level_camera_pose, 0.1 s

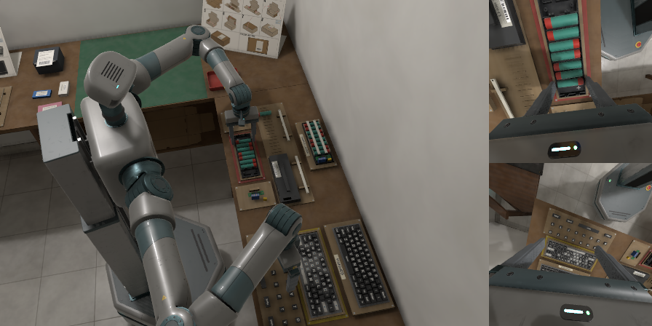R 59 1141 485, 0 100 0, -38 0 93, 128. L -57 1363 1146, 0 100 0, -98 0 -18, 76. Base. Camera 2191, -3 80 60, 100 4 0
R515785371500600500462500593128 L486841537500600500402500482076 B500500500

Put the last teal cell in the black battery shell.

L486838537
